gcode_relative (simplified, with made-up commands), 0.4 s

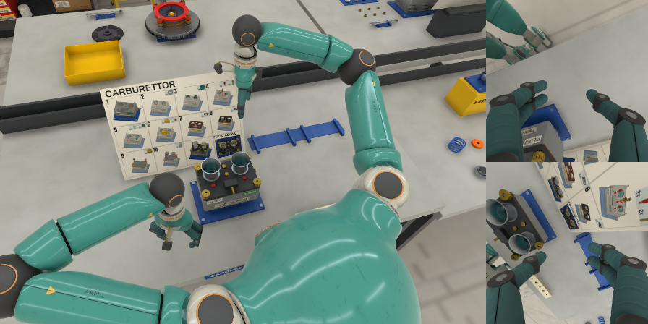R 517 -176 256, -1 0 -100, 73 -69 -1, 63, tips 0 -41 145, 12 39 146, -12 40 146. L 326 169 113, -1 1 -100, 69 72 0, 59, tips 0 38 145, 12 -37 146, -12 -38 146. Base. Camera -35 287 932, 45 -40 -80, -60 -80 6

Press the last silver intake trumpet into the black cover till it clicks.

T1 G91 G1 X22.3 Y-51.5 Z-5.5 A0.0 B0.0 C0.0 S63.3
T2 G91 G1 X0.0 Y0.0 Z0.0 A0.0 B0.0 C0.0 S59.1
